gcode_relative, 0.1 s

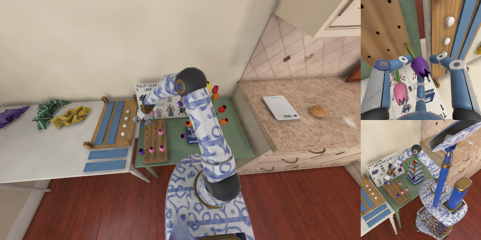R 503 375 179, 17 39 -90, 58 70 41, 43, tips 0 -30 147, 25 15 146, -26 15 146. Base. Camera 11 146 866, 57 -4 -82, -7 -100 0

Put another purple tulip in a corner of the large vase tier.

G91 G1 X-0.2 Y-0.3 Z1.3 A0.0 B0.0 C0.0 S29.9
M100 (thumb) 0.0 5.0 0.0
M100 (index) -4.8 -2.9 0.0
M100 (middle) 4.9 -2.9 0.0
